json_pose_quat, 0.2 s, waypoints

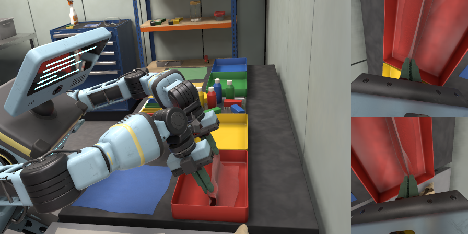R 680 -175 76, 42 -3 -91, 91 -6 42, 3. L 691 28 71, 41 -2 -91, -91 6 -41, 3. Base. Camera 732 -951 618, -14 91 -39, 99 12 -8
{"right": {"position": [0.680, -0.175, 0.076], "rotation": [0.159, 0.712, 0.668, 0.146], "gripper": 0.003}, "left": {"position": [0.691, 0.028, 0.071], "rotation": [0.144, -0.668, 0.714, -0.150], "gripper": 0.003}, "base": [0.000, 0.000, 0.000]}

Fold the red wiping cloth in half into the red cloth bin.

{"right": {"position": [0.668, -0.174, 0.065], "rotation": [0.146, 0.715, 0.671, 0.136], "gripper": 0.005}, "left": {"position": [0.679, 0.029, 0.061], "rotation": [0.136, -0.670, 0.716, -0.140], "gripper": 0.006}}
